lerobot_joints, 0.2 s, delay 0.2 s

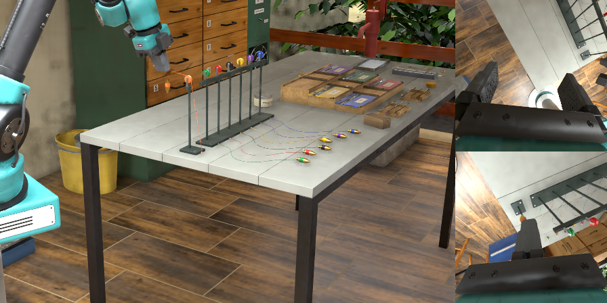R joints -31 29 120 -54 36 149, 562 -26 224, 34 -3 -94, 91 26 32, 0. L joints -12 5 114 -26 32 -173, 565 266 389, 55 -17 -82, -30 -95 0, 94. Camera -436 -1583 639, 58 74 -34, 79 -61 1
{"right_j1.pos": -31.5, "right_j2.pos": 29.5, "right_j3.pos": 120.5, "right_j4.pos": -53.9, "right_j5.pos": 36.3, "right_j6.pos": 149.4, "right_grip.pos": 0, "left_j1.pos": -12.2, "left_j2.pos": 4.9, "left_j3.pos": 114.4, "left_j4.pos": -26.0, "left_j5.pos": 31.9, "left_j6.pos": -172.5, "left_grip.pos": 100}

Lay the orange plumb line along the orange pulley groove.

{"right_j1.pos": -27.2, "right_j2.pos": 34.3, "right_j3.pos": 124.2, "right_j4.pos": -71.0, "right_j5.pos": 37.6, "right_j6.pos": 164.0, "right_grip.pos": 0, "left_j1.pos": -12.2, "left_j2.pos": 4.9, "left_j3.pos": 114.4, "left_j4.pos": -25.9, "left_j5.pos": 31.8, "left_j6.pos": -172.6, "left_grip.pos": 100}
